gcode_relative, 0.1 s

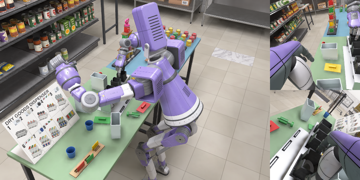R 397 -109 169, 0 0 -100, -9 100 0, 37, tips 14 11 124, 15 81 126, 6 45 63, -10 42 56. L 518 238 311, -24 -17 -96, -57 82 0, 55, tips 15 1 124, 15 -94 125, 6 -43 74, -10 -40 66. Base. Camera -374 1203 1248, 35 -69 -63, -89 -46 3

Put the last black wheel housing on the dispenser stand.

T1 G91 G1 X0.0 Y0.0 Z7.0 A0.0 B0.0 C0.0 S43.0
T1 M100 (thumb) -1.0 -4.2 0.0
T1 M100 (index) 0.2 5.2 0.0
T1 M100 (middle) 0.0 0.0 2.1
T1 M100 (ring) 0.0 -0.9 2.0
